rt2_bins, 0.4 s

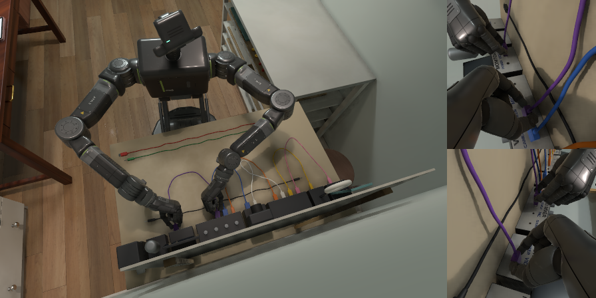R 717 -65 37, 77 11 -63, -13 99 1, 5, tips 18 33 124, 15 62 125, 6 45 63, -10 43 56, -22 42 50. L 687 97 36, 76 18 -63, -22 98 1, 7, tips 23 -29 124, 16 -58 125, 6 -43 70, -10 -40 62, -22 -39 56. Base. Camera 863 45 997, -42 12 -90, 15 99 6

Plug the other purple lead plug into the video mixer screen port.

0 128 128 128 128 128 128 255 128 128 128 128 128 128 128 128 128 128 128 128 128 128 128 125 127 127 128 130 129 255 130 132 129 128 126 129 128 128 128 128 128 128 128 128 128 128 128 128
